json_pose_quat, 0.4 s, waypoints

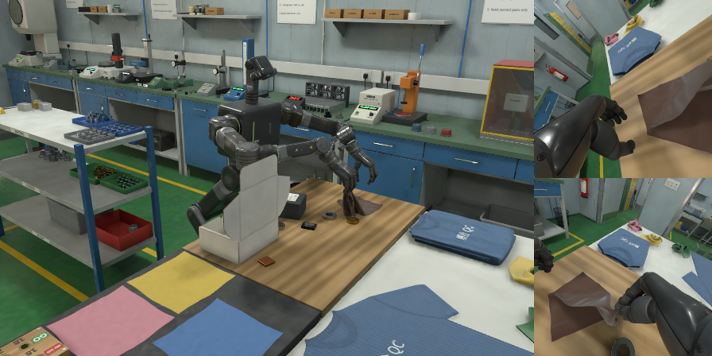R 564 -1 950, -6 30 -95, 98 19 0, 0, tips 11 43 125, 20 47 124, 3 54 126, -13 47 122, -28 49 109. L 524 208 907, 1 0 -100, -98 -19 -1, 40, tips 15 -19 125, 21 -74 126, 4 -74 126, -12 -75 121, -27 -77 109. Base. Camera 1434 -1524 1659, -61 70 -36, 75 66 1
{"right": {"position": [0.564, -0.001, 0.950], "rotation": [0.120, -0.630, -0.761, -0.096], "gripper": 0.000, "thumb": [0.011, 0.043, 0.125], "index": [0.020, 0.047, 0.124], "middle": [0.003, 0.054, 0.126], "ring": [-0.013, 0.047, 0.122], "little": [-0.028, 0.049, 0.109]}, "left": {"position": [0.524, 0.208, 0.907], "rotation": [0.002, -0.770, 0.638, -0.004], "gripper": 0.040, "thumb": [0.015, -0.019, 0.125], "index": [0.021, -0.074, 0.126], "middle": [0.004, -0.074, 0.126], "ring": [-0.012, -0.075, 0.121], "little": [-0.027, -0.077, 0.109]}, "base": [0.000, 0.000, 0.000]}

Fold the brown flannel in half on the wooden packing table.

{"right": {"position": [0.564, -0.002, 0.950], "rotation": [0.120, -0.630, -0.762, -0.095], "thumb": [0.017, 0.067, 0.115], "index": [0.019, 0.036, 0.120], "middle": [0.005, 0.045, 0.122], "ring": [-0.013, 0.048, 0.122], "little": [-0.028, 0.050, 0.109]}, "left": {"position": [0.531, 0.176, 0.888], "rotation": [0.003, -0.770, 0.638, -0.003], "index": [0.021, -0.075, 0.126], "ring": [-0.013, -0.075, 0.122]}}
